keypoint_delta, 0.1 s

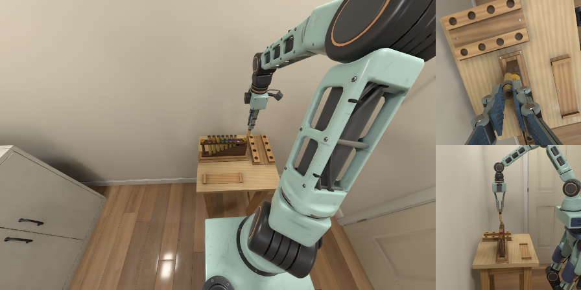R 163 493 524, 1 100 1, 3 1 -100, 14. Base. Camera 761, 0 78 62, 100 0 0

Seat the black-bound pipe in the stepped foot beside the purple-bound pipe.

R464504493500500493499500505 B500500500
